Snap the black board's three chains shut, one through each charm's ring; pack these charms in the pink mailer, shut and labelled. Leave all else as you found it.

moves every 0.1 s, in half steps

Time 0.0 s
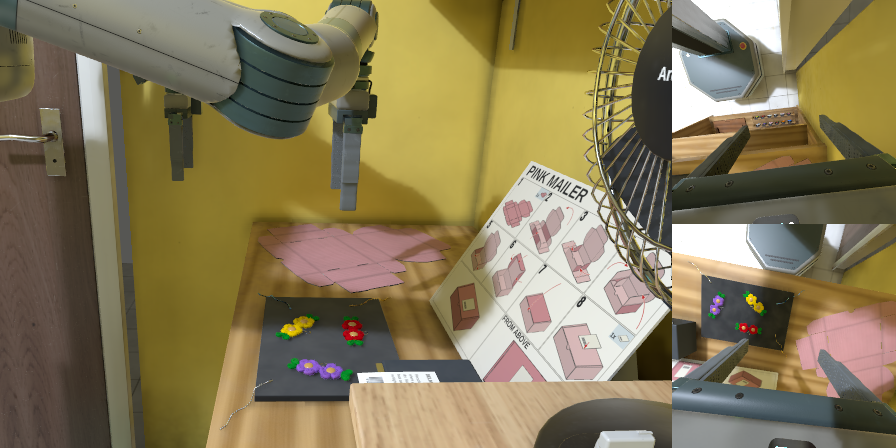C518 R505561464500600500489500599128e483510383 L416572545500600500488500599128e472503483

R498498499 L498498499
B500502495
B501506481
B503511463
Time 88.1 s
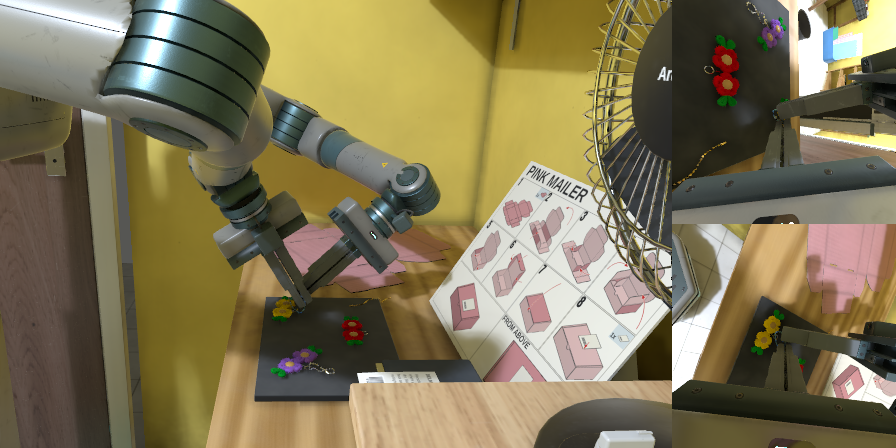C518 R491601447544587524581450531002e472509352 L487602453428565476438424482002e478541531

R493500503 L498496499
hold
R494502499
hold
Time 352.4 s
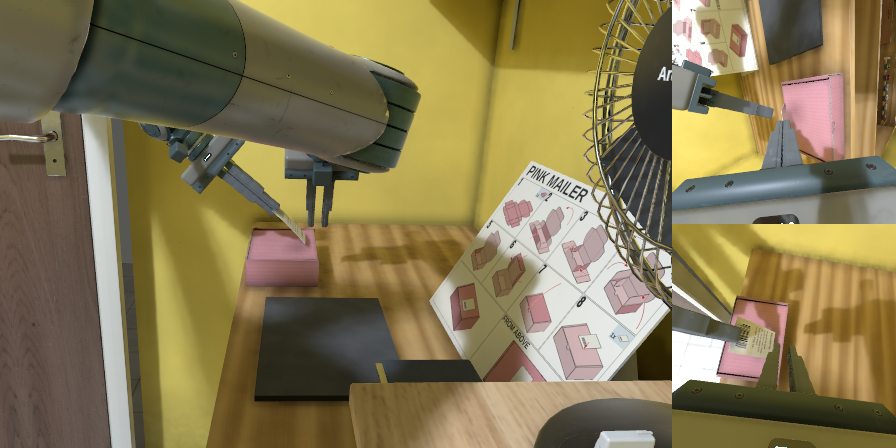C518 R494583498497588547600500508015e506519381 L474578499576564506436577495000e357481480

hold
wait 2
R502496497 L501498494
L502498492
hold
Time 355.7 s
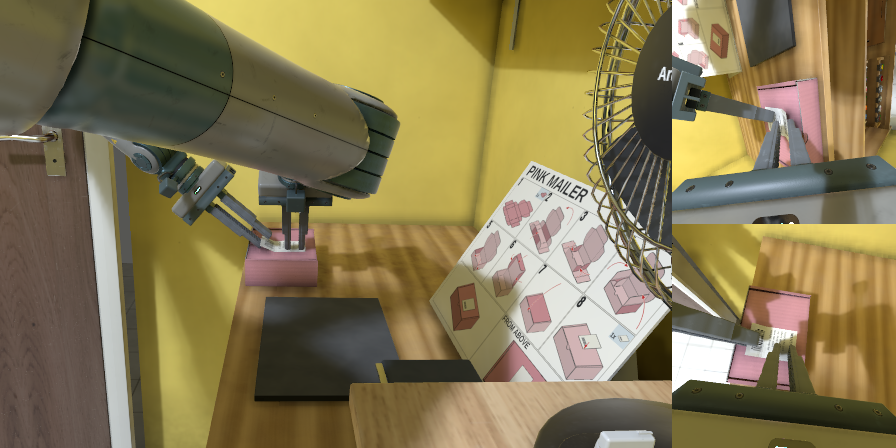C518 R483595497497588548600499508015e502526382 L469594499577564507436577495014e352497481

L504490498
L492492498
L482494496
L470496496
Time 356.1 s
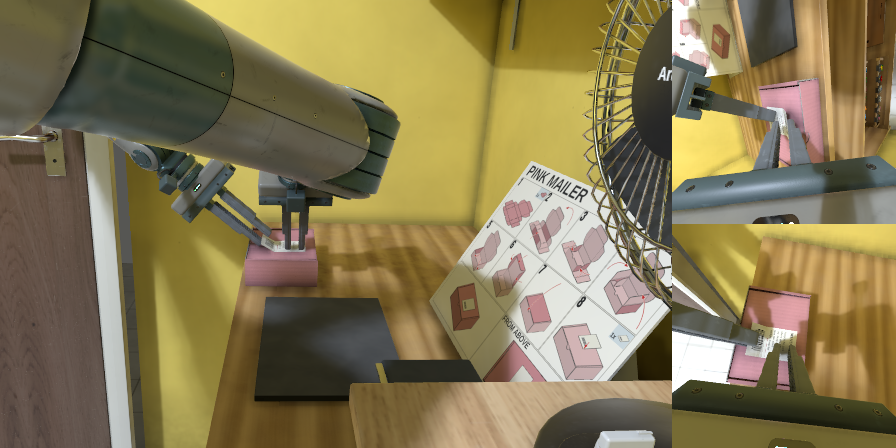C518 R483595497497588548600499508015e502526382 L468592498576564506436577495014e351496481

L468492495
L465470495
L466446494
L471422494
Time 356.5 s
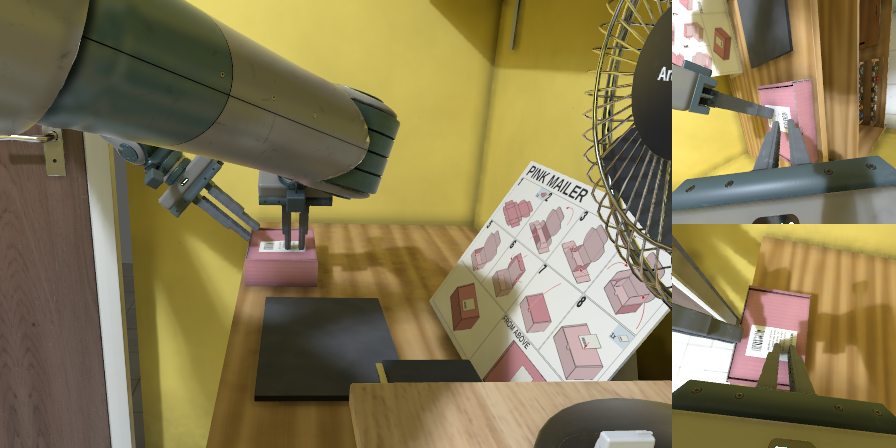C518 R483595497497588548600499508015e502526382 L463588498576564507436577495014e345493481

L475418494
L484438495
hold
hold
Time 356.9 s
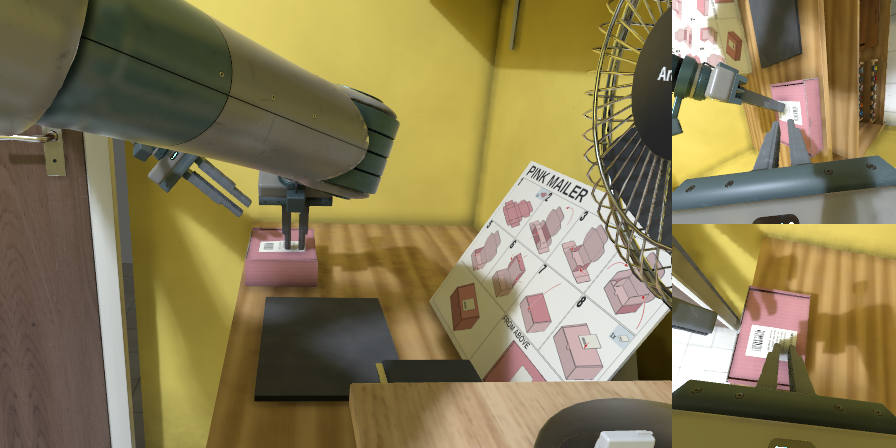C518 R483595497497588548600499508015e502526382 L459578498576564507436577495014e342482480

hold
hold
hold
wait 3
L503500499
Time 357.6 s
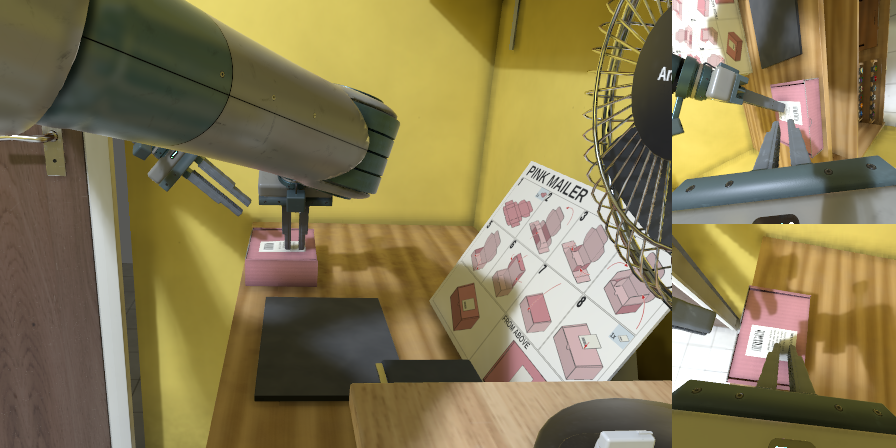C518 R483595497497588548600499508015e502526382 L459578498576564506436577495014e342481480

hold
hold
hold
R499496497 L499498497
R500482500
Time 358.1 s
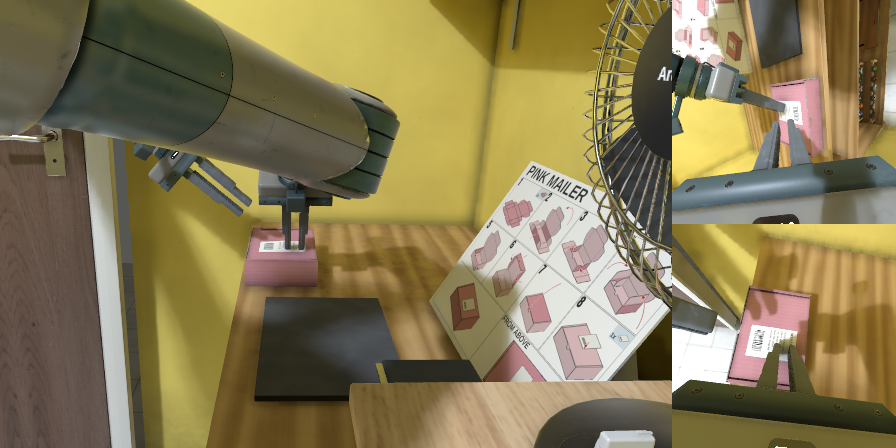C518 R483595497497588547600499508015e502526382 L459578498576564506436577495014e343481480

R499480518
R497482536
R496504530
R497522517500500500500
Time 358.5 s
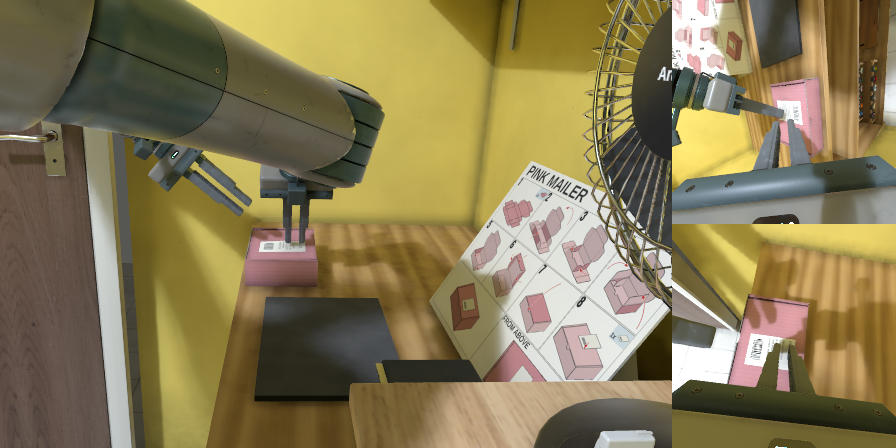C518 R483593501496588547600500508015e497524386 L459578498576564506436577495014e342481480

R499526502
R502512497
R500496496
R501482498
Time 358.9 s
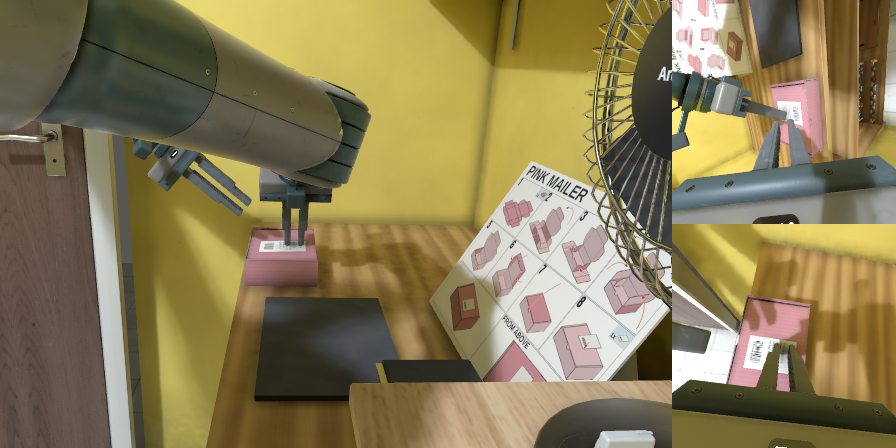C518 R483595503496588547600500508015e495524387 L459577498576564506436577495014e342481480

R500480516
R497482531
R495504527
R496524514
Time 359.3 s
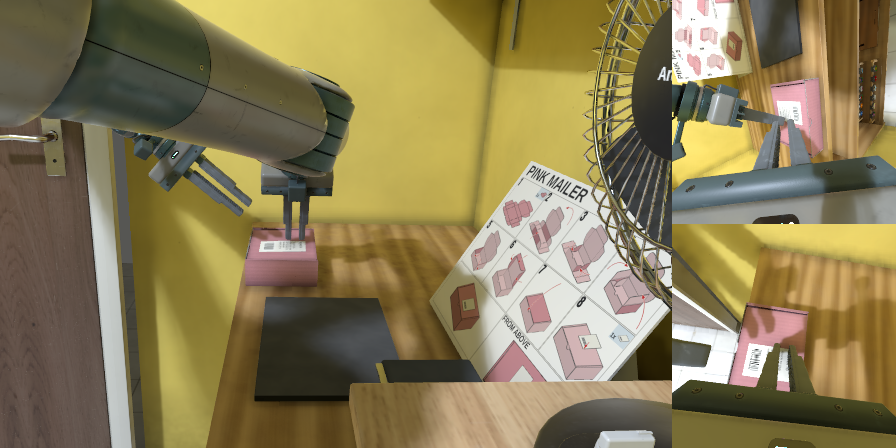C518 R483593507496588547600500508015e489522391 L459578498576564506436577495014e342481480

R500526500
R500512496
R502496492
R498482492
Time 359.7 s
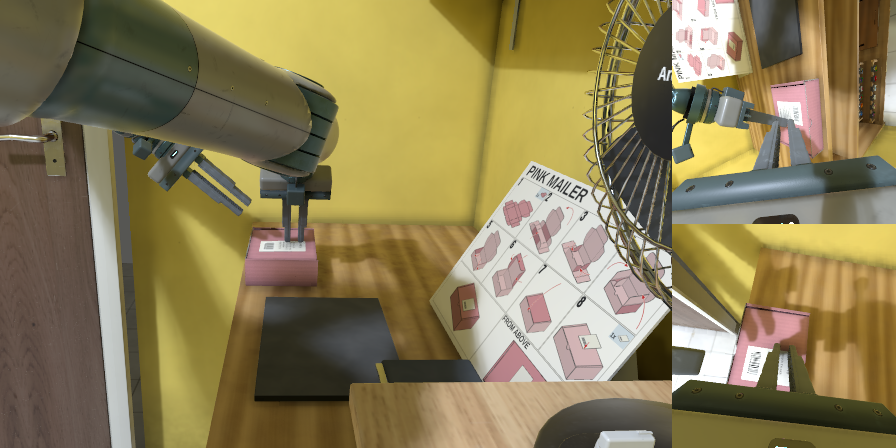C518 R482595508496588547600500508015e486523392 L459577498576564506436577495014e342481480

R479480492
R457480490
R442488488
R439496489
